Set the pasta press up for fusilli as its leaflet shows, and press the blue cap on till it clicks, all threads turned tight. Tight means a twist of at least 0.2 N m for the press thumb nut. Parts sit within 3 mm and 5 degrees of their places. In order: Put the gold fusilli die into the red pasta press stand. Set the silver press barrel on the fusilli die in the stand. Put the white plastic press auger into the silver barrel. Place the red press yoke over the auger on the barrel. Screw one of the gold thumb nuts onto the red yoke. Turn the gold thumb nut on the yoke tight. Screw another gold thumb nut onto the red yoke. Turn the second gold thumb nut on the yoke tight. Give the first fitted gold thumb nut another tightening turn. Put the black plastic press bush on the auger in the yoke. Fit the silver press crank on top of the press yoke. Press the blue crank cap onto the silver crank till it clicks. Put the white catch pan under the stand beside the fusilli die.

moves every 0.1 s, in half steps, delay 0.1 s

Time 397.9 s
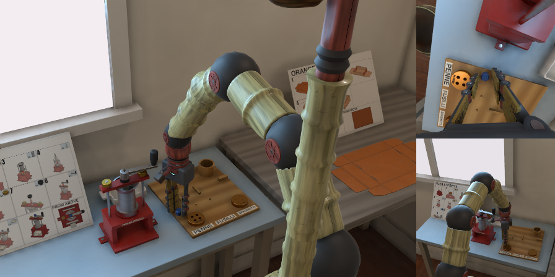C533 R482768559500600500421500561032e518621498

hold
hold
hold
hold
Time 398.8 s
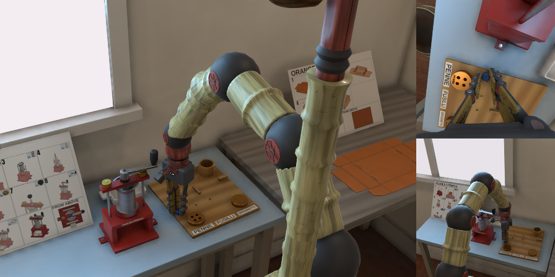C533 R482767559500600500421500561020e518620498

R506454490
R508432484500502500500
R513412470500508500500
R514400457498512500500
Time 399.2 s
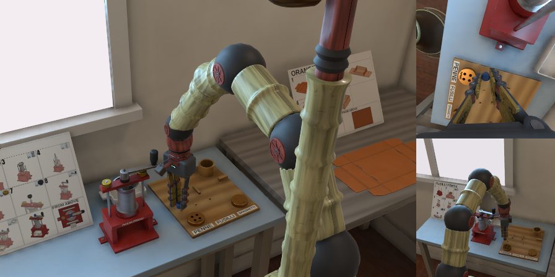C533 R483755556500600501422499563020e522610491

R510396450498516500500
R503396448498522499500
R493398448498524499500
R483398451498524499500
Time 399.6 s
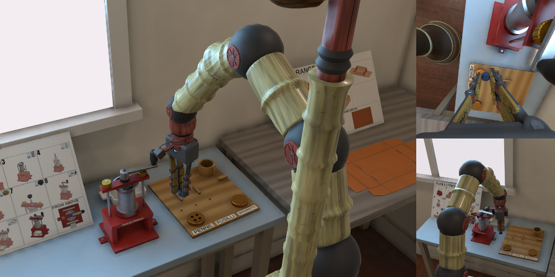C533 R484733545499600501432499573020e527595478

R470400454498524499500
R459402461498522499500
R445406468498520499500
R433414478498516500500
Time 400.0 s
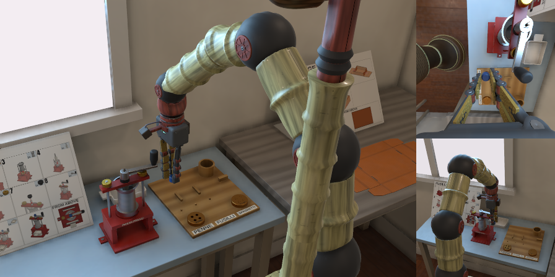C533 R476713537500600500445499583020e529586466

R419430491500510500500
R413448505
R413472516498502500500
R421492524
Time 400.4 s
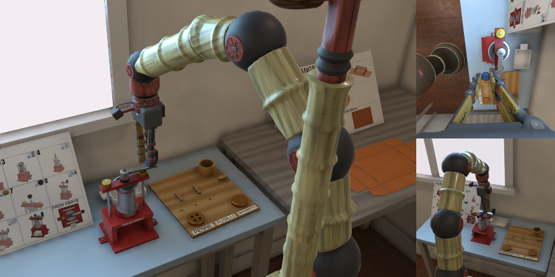C533 R458702537500600500449500586020e522588467

R442510523
R463518517
R484518508
R497512503
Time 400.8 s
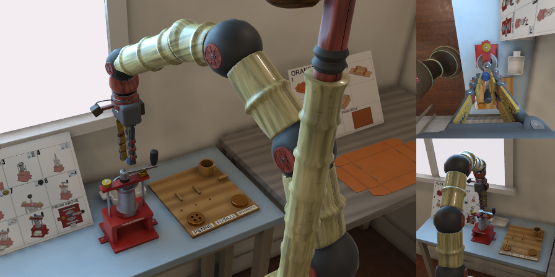C533 R448706541500600499449501586020e515593471

R502508501
hold
hold
hold
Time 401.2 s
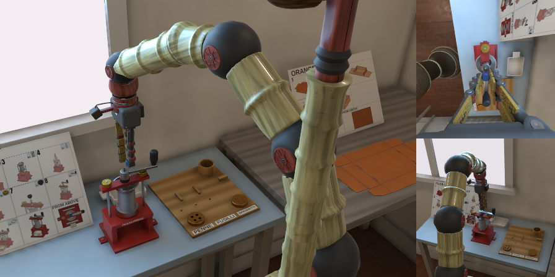C533 R448707541500600500449500586020e515594472

R504498499
hold
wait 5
R504498501
hold
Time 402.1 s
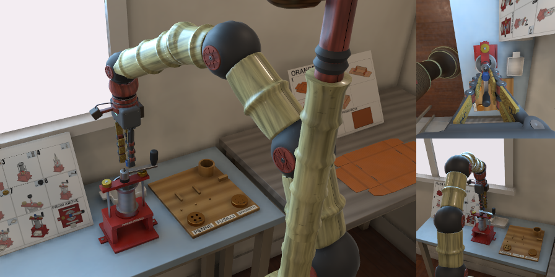C533 R448707541500600500449500586020e515594472

hold
R504496499
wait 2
R500496498
R495496495502500500500
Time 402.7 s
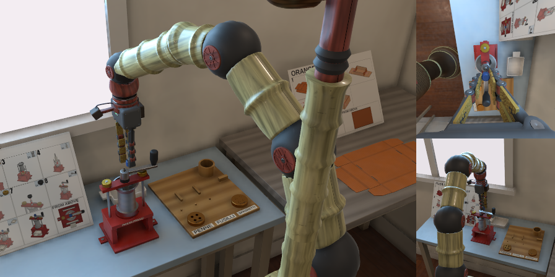C533 R448707541500600500449500586020e515594472

R494498493
R494498493
R494498493
R494498493
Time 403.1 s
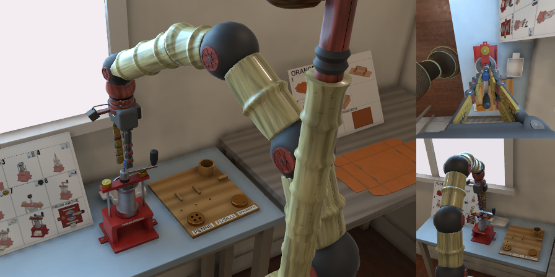C533 R446707540500600501449500586020e514594471

R495500495
R497502495
R499502496
R501502498
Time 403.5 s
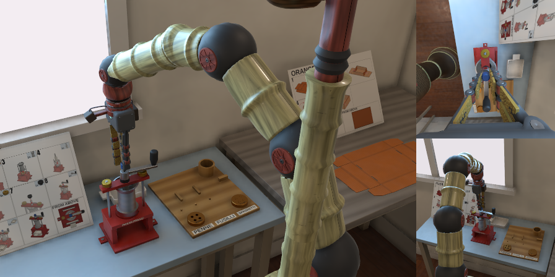C533 R444708539500600501449500586020e513595471

R504504499
R506508499
R504508501
R504506501
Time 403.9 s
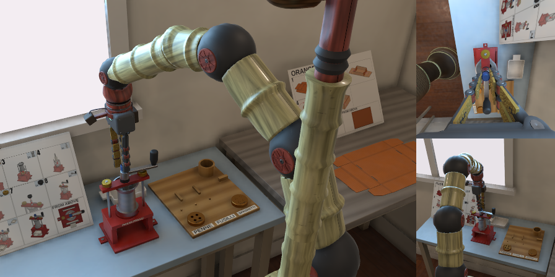C533 R444710539500600501449499586020e513595471

hold
hold
hold
R504496499
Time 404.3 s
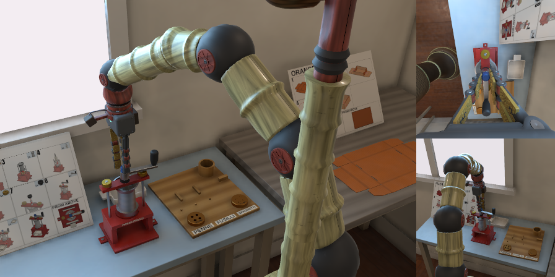C533 R444711539500600500449500586020e512595472

hold
hold
R504502499
R506506499
R506510499
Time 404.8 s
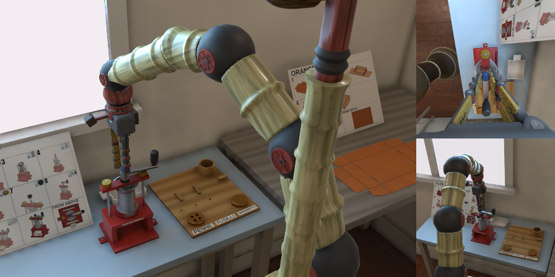C533 R444711539500600501449499586020e512595472

R508516498
hold
hold
hold
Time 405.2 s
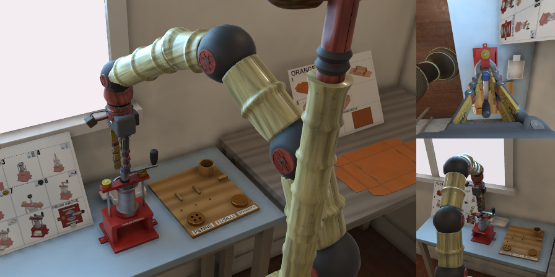C533 R444712539499600501449498586020e512596472

R502498501500500500500
hold
hold
hold
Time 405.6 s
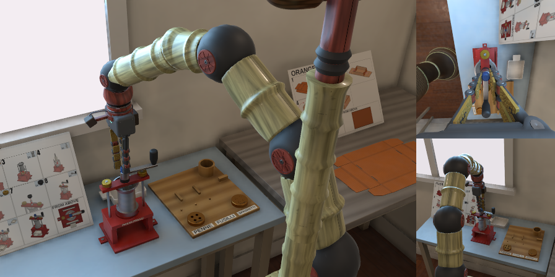C533 R444712539500600501449499586020e512596472

hold
R504496499
hold
hold
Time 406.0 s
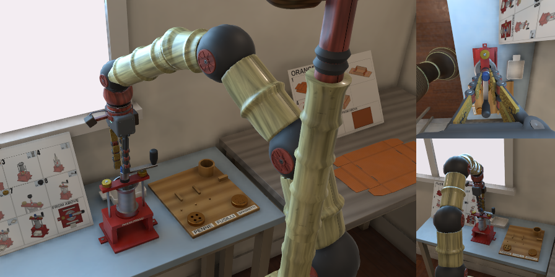C533 R444712539500600501449499586020e512596472

hold
R504496499500500500518
hold
hold
hold
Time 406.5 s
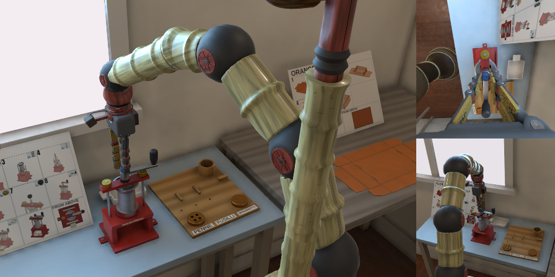C533 R444712539500600501449499586020e512595472

hold
hold
hold
hold
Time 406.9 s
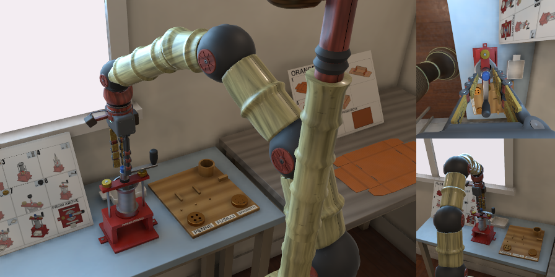C533 R444711539500600501449499586038e512595472

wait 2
R506494499
R510488498498500500500
R515466502
R521444509
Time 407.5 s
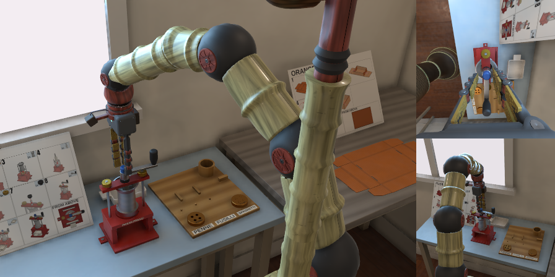C533 R446709539500600500449500586038e514594471

R536432520500498498500
R552438528
R565456537498500499500
R569482538
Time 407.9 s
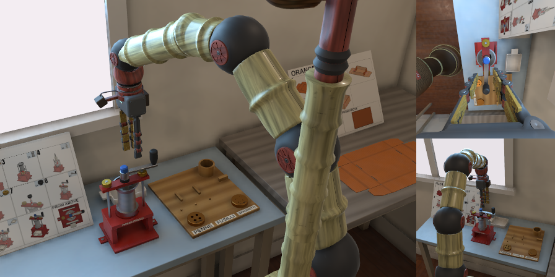C533 R455697545500600500448500586038e520590471

R560508532
R543526524
R524538513
R509542502
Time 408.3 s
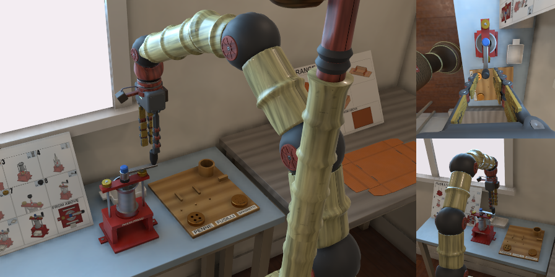C533 R465702551500600499448501586038e523591474

R502536500
R502530500
R501516504500500500500
R500504506
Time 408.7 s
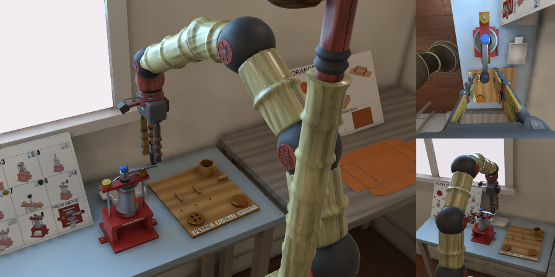C533 R464709551501600499448501586038e521593476

R498496507
R499498504
hold
R500496500
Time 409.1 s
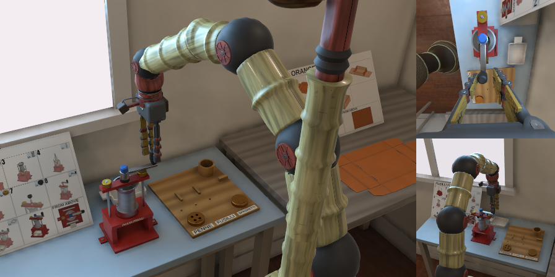C533 R464709552501600499448501586038e521594477

hold
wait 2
R501494498
R501490498
R501480496
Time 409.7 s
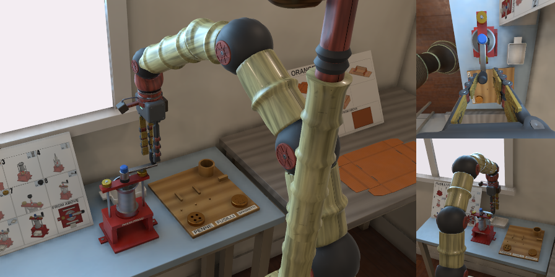C533 R463708552501600499448501586038e521594477

R501470496
R501458498
R503454497
R502460500
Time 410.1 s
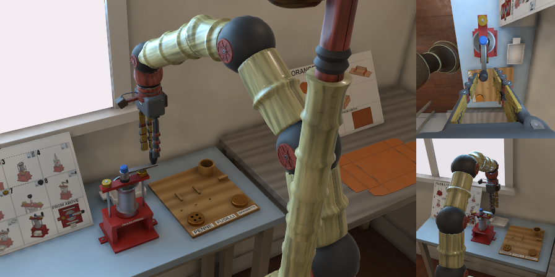C533 R463703552501600499448501586038e522592475

R502474500
R502488500
hold
hold
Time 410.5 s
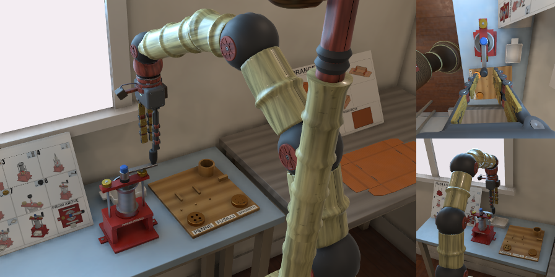C533 R463698552501600499448501586038e523591474

hold
R503496497
hold
hold
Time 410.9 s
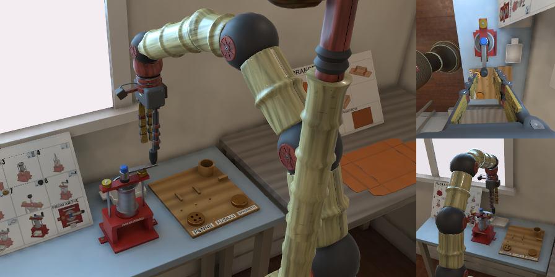C533 R463698552501600499448501586038e523590474

hold
R488494503500492500512
R471492509502484500500
R447498519503468497500
R426508527503454497500
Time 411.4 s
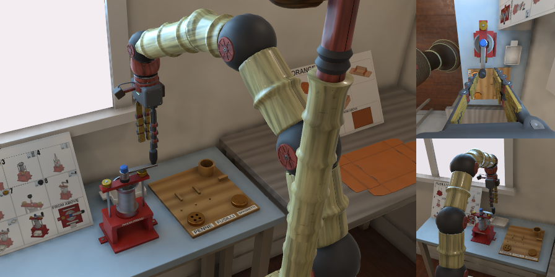C533 R459697553501600500441501581038e519593476

R418530533505442497500
R419552533505436497500
R430570532508432498500
R440582532508430500500
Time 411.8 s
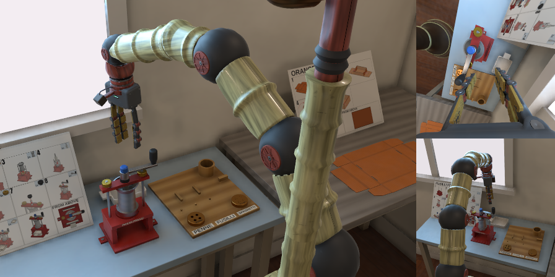C533 R444704559504600503416502554050e509603482

R450592529508430500500
R456598530509432502500
R462604528509432504500
R468604527509432504500
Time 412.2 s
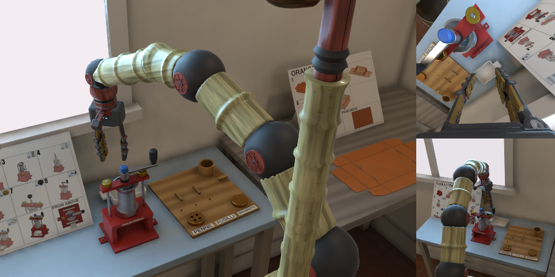C533 R430726567501599510400501501050e498620489

R471606524509434504500
R475604523507442504500
R481596521505458505500
R488580517503472505500
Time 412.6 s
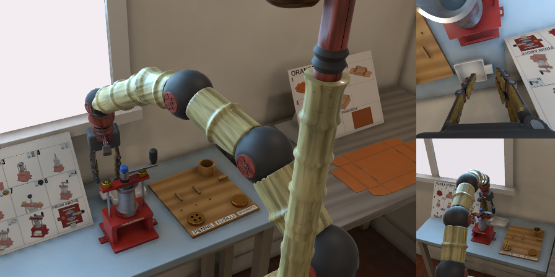C533 R424746571495599514408501461050e494631493

R495554512
R500528506503496503500
R503508503
hold
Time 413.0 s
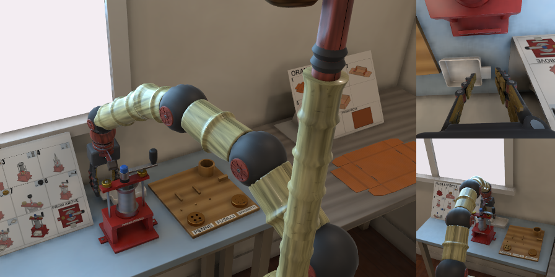C533 R421760574491599515414500449050e492641496

hold
hold
hold
hold
hold
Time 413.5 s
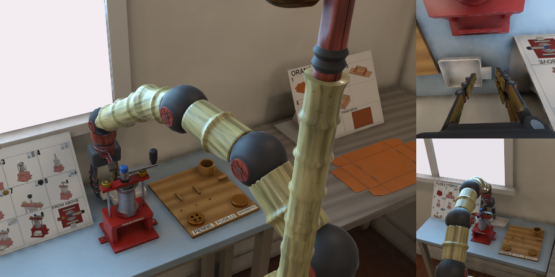C533 R421760574491598515414500449050e492641496

R502502500
R499508502
R497520503
R497526505500502500500
R499530504
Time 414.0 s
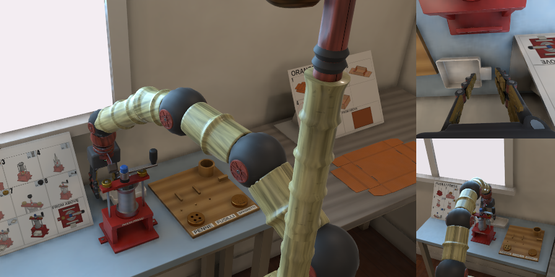C533 R420763575491598515414500450050e491645497

R499524504
R500516502
R502506501
R504502501
